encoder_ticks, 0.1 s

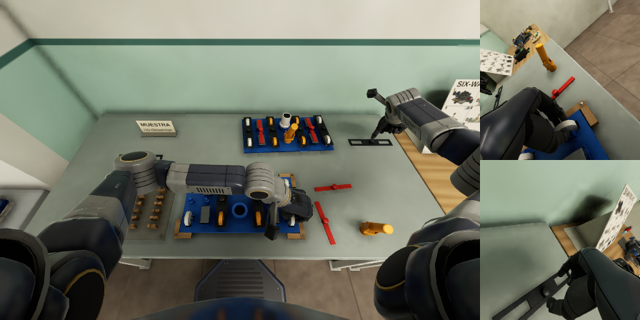R joints 49 82 -103 38 62 -55 63, 622 -576 898, 0 0 -100, 50 -86 0, 24, tips 15 19 125, 15 74 126, 7 43 74, -10 40 66, -22 39 59. L joints 5 59 -92 100 58 -53 1, 278 -166 884, 0 -4 -100, 5 100 -4, 9, tips 15 -34 124, 21 -59 125, 4 -58 126, -13 -51 122, -27 -54 110. Torso joints 595. Base. Head 0 55. Camera 106 -2 1445, 57 0 -82, 0 -100 0
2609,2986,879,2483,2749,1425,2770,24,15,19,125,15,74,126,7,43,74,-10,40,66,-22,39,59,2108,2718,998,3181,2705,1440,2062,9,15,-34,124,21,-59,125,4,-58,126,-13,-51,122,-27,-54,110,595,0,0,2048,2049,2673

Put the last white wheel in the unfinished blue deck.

2606,2977,878,2480,2741,1429,2779,17,15,24,125,15,68,126,7,43,75,-10,40,66,-21,40,59,2108,2719,999,3182,2706,1437,2063,10,15,-33,124,22,-60,125,4,-59,126,-13,-53,122,-27,-56,110,595,0,0,2048,2048,2673
